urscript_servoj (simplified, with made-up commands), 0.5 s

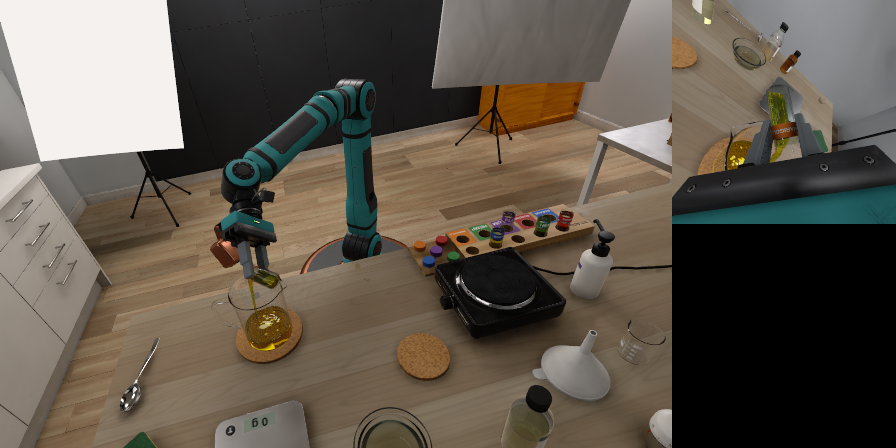R joints 47 -9 104 57 47 56, 603 -384 1119, 88 -5 -47, 34 -61 72, 31. Base. Camera 1167 -327 1603, -79 17 -59, 28 95 -12
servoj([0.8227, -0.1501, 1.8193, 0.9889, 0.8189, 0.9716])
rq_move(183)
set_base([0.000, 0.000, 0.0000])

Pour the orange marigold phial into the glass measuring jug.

servoj([0.8239, -0.1504, 1.8202, 0.9920, 0.8218, 1.5872])
rq_move(206)
set_base([0.000, 0.000, 0.0002])
